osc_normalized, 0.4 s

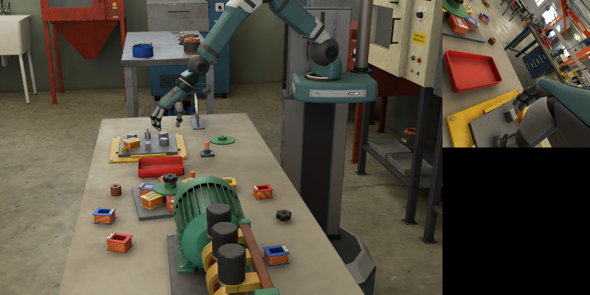R 304 -572 112, -12 -11 -99, 56 -83 3, 61, tips 15 9 125, 21 85 126, 4 85 125. Base. Camera 2146 -325 681, -94 -3 -33, -3 100 -1

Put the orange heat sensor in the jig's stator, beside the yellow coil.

[0.008, 0.631, -0.060, 0.109, -0.143, -0.130, -0.26, 0.000, 0.000, 0.000, 0.000, 0.000, 0.000, 0.000, 0.000, 0.000, 0.000, 0.000, 0.000]
